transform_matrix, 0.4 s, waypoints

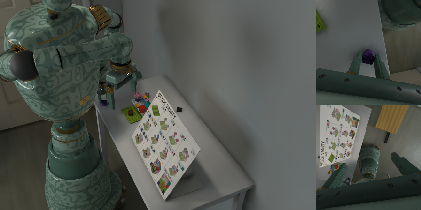R 465 -103 512, 0 0 -100, 0 -100 0, 110. L -1 278 21, -1 1 -100, -86 -51 0, 30. Base. Camera 1122 -869 1302, -43 64 -63, 83 56 2
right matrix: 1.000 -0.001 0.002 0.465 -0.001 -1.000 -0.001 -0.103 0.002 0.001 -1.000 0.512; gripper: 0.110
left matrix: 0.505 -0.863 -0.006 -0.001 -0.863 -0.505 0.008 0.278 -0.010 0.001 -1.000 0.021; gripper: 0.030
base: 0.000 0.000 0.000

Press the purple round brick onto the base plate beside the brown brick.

left matrix: 0.524 -0.852 -0.007 0.000 -0.852 -0.524 0.008 0.278 -0.010 0.002 -1.000 0.031; gripper: 0.020
